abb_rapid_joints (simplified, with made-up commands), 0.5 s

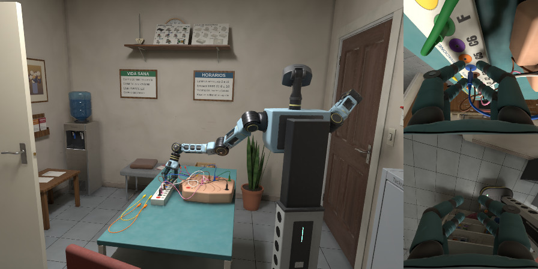R joints -38 132 9 124 -82 48 50, 372 -321 191, -2 -10 -99, -100 0 2, 24, tips 18 -20 131, 19 20 131, -19 20 131, -19 -20 131. L joints 41 21 74 54 -58 -78 -9, 284 700 74, -34 28 -90, -56 -83 -5, 17, tips 19 17 131, 19 -17 131, -19 -12 131, -19 10 130. Torso joints 828. Base. Camera -1315 644 693, 98 -10 -19, -9 -100 2
T_ROB_R: MoveAbsJ [-37.6,132.5,8.6,124.3,-81.5,48.2,49.8], v10, fine, tool0;
T_ROB_R: g_MoveTo 23.6;
T_ROB_R: Set_thumb [18.3,-19.6,131.0];
T_ROB_R: Set_index [18.6,20.1,131.2];
T_ROB_R: Set_middle [-18.6,20.1,131.3];
T_ROB_R: Set_ring [-18.6,-19.6,131.2];
T_ROB_L: MoveAbsJ [40.6,21.1,73.7,53.8,-58.2,-78.4,-9.5], v10, fine, tool0;
T_ROB_L: g_MoveTo 17.2;
T_ROB_L: Set_thumb [18.6,16.5,131.4];
T_ROB_L: Set_index [18.6,-16.9,131.2];
T_ROB_L: Set_middle [-18.6,-12.5,131.2];
T_ROB_L: Set_ring [-18.6,9.9,130.2];
Set_torso [827.6];
Set_base [0.0,0.0,0.0];

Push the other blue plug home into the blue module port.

T_ROB_R: MoveAbsJ [-37.6,132.5,8.7,124.3,-81.5,48.2,49.9], v10, fine, tool0;
T_ROB_R: g_MoveTo 23.2;
T_ROB_R: Set_index [18.6,19.9,130.8];
T_ROB_R: Set_middle [-18.6,20.3,131.1];
T_ROB_R: Set_ring [-18.6,-19.5,131.2];
T_ROB_L: MoveAbsJ [40.4,21.5,73.8,52.6,-58.2,-77.9,-8.8], v10, fine, tool0;
T_ROB_L: g_MoveTo 17.0;
T_ROB_L: Set_thumb [18.7,15.7,131.3];
T_ROB_L: Set_index [18.6,-17.0,131.1];
T_ROB_L: Set_middle [-19.6,1.5,125.2];
T_ROB_L: Set_ring [-18.6,-2.9,124.7];
Set_base [0.0,-0.1,0.0];
